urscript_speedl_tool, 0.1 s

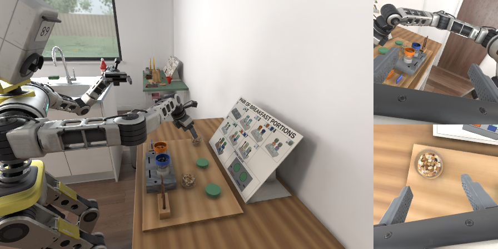R 26 445 812, 41 87 28, 57 0 -82, 78. L -344 232 941, 44 7 -90, -89 -8 -44, 110. Base. Camera 544, 1 44 90, 100 -2 0

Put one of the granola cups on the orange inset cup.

speedl(in_tool([0.052, -0.025, 0.093, 0.00, 0.00, 0.00]), a=5) # right
rq_move(75) # right
speedl(in_tool([0.000, 0.000, 0.000, 0.00, 0.00, 0.00]), a=5) # left
rq_move(0) # left
set_base([0.000, 0.000, 0.00])
